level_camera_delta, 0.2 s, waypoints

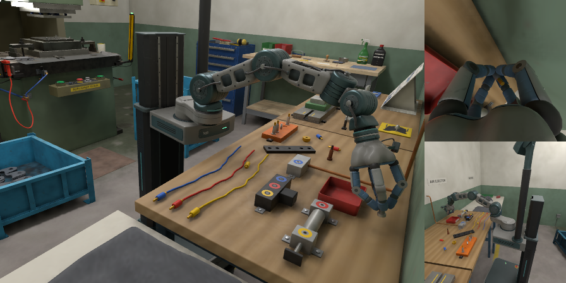R 450 416 640, 21 84 -51, -43 -39 -82, 10, tips 0 -14 157, 15 0 156, 0 15 156, -14 0 156. Base. Camera 492, 2 39 92, 100 -5 0

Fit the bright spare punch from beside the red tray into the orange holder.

R497492519500500500490t500511495i486500492m500483491r515500491 B500500500
